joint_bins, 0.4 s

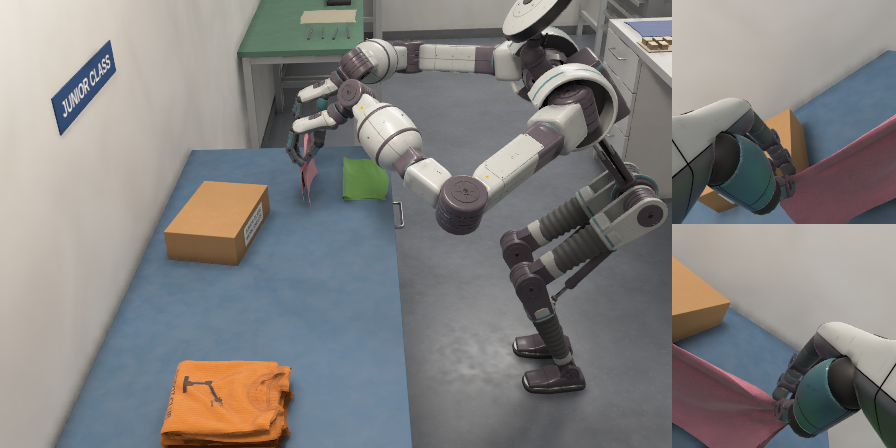R joints 118 35 -73 106 42 -84 67, 848 -46 968, 21 0 -98, 98 -1 21, 0, tips 22 53 151, 30 68 154, 6 67 153. L joints 105 45 -56 109 42 -83 51, 848 183 967, 21 0 -98, -98 1 -21, 0, tips 23 -51 151, 31 -68 154, 6 -64 152. Torso joints 295. Base. Camera 682 2127 1892, 4 -86 -51, -100 -2 -4

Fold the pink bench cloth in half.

132 109 121 127 120 117 142 0 128 128 128 128 128 128 128 128 128 123 153 131 136 138 143 121 0 128 128 128 128 128 128 128 128 128 128 128 128 128
